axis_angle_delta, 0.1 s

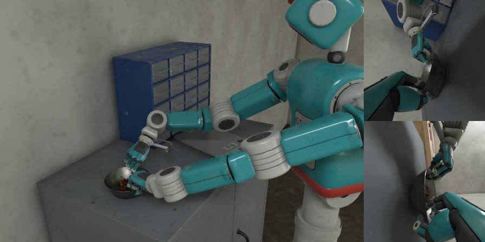R 490 -181 19, 44 -1 -90, 38 91 17, 0, tips 12 25 71, 13 35 72, 4 29 44, -6 26 39, -14 26 35. L 488 -81 24, 41 -32 -85, -30 84 -46, 0, tips 9 -28 82, 15 -36 83, 4 -37 83, -6 -26 38, -14 -26 34. Camera 513 593 489, -20 -90 -38, -98 22 -2

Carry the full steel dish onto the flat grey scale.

right position: -0.1 -0.2 0.1; rotation: -0.93 0.24 -0.29 0.2; thumb: 0.2 1.3 -0.9; index: 0.4 -1.7 -1.5; middle: 0.0 0.0 -0.1; ring: 0.0 0.0 0.0; little: 0.0 0.0 0.0
left position: 0.0 0.0 0.2; rotation: 0.23 0.35 0.91 0.1; thumb: 0.6 -3.1 -2.2; index: -0.3 1.7 -0.9; middle: -0.2 1.9 -1.3; ring: 0.0 0.0 0.0; little: 0.0 0.0 0.0
